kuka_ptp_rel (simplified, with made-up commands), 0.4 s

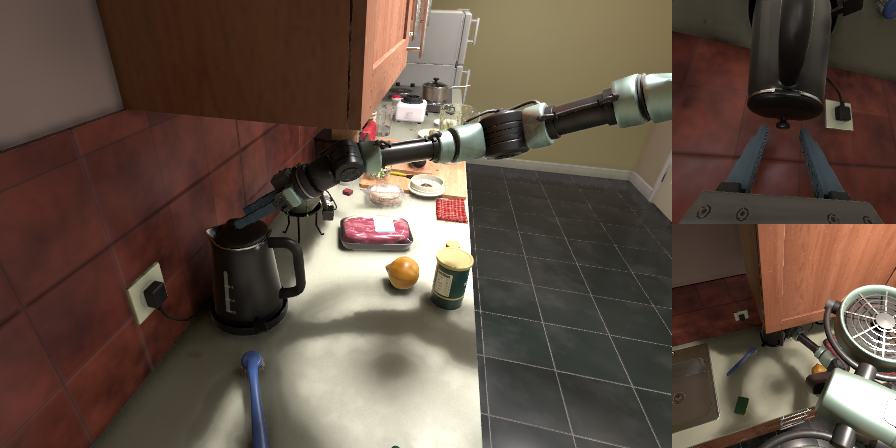R joints 74 60 -77 59 29 -33 35, 598 -484 1166, 67 -50 -54, 59 81 0, 46. Torso joints 861. Camera 793 209 1565, -44 -74 -51, -86 50 2

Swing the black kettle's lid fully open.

PTP_REL {A1 -6.58, A2 2.22, A3 0.56, A4 -12.38, A5 5.66, A6 6.11, A7 -3.99}
